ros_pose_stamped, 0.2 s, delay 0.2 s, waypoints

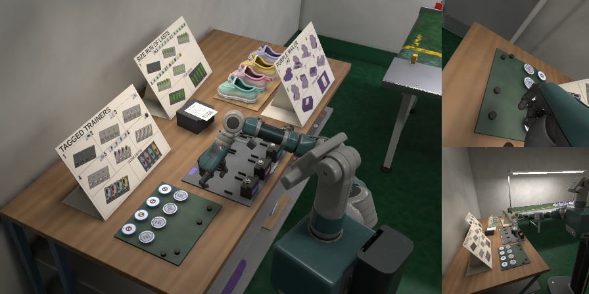R 558 -153 925, 0 -1 -100, 4 100 -1, 35, tips 16 12 111, 15 81 112, 6 44 74, -10 41 66, -21 39 60. Base. Camera -296 718 2115, 52 -55 -65, -72 -69 0
pose: {position: {x: 0.5581, y: -0.1534, z: 0.9252}, orientation: {x: 0.019, y: 1.000, z: -0.003, w: 0.001}}
gripper: {position: 0.0355}
thumb: {thumb_x: 0.0156, thumb_y: 0.0122, thumb_z: 0.1108}
index: {index_x: 0.0154, index_y: 0.0813, index_z: 0.1117}
middle: {middle_x: 0.0057, middle_y: 0.0440, middle_z: 0.0739}
ring: {ring_x: -0.0097, ring_y: 0.0406, ring_z: 0.0655}
little: {little_x: -0.0209, little_y: 0.0386, little_z: 0.0597}
base: {forward: 0.0000, left: 0.0000, turn_left: 0.000}

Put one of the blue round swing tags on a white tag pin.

pose: {position: {x: 0.5954, y: -0.0568, z: 0.9255}, orientation: {x: 0.112, y: 0.994, z: -0.001, w: 0.006}}
gripper: {position: 0.0352}
thumb: {thumb_x: 0.0155, thumb_y: 0.0120, thumb_z: 0.1109}
index: {index_x: 0.0154, index_y: 0.0814, index_z: 0.1118}
middle: {middle_x: 0.0057, middle_y: 0.0440, middle_z: 0.0740}
ring: {ring_x: -0.0097, ring_y: 0.0407, ring_z: 0.0645}
little: {little_x: -0.0206, little_y: 0.0386, little_z: 0.0597}
base: {forward: 0.0000, left: -0.0008, turn_left: 0.000}
